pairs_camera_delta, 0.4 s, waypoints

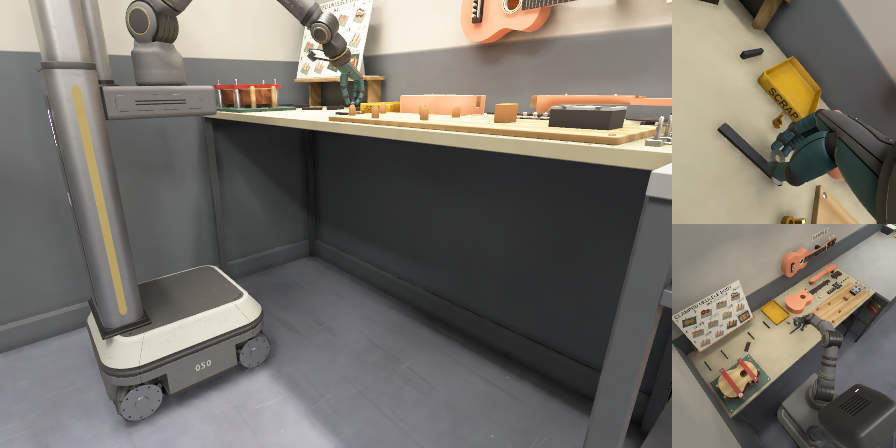R 47 -369 1182, 1 95 32, 78 -21 58, 14, tips 13 25 104, 20 50 106, 5 52 105. Base. Camera 877, -1 -95 -32

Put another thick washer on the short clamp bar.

position x=-80 y=-66 z=+96 rotation rx=-0.4 ry=-0.3 rz=-0.5 grip=-13 thumb thumb_x=+0 thumb_y=+10 thumb_z=-3 index index_x=-1 index_y=-3 index_z=-1 middle middle_x=+0 middle_y=-6 middle_z=-3 | base forward=+0 left=+0 turn_left=+0.0
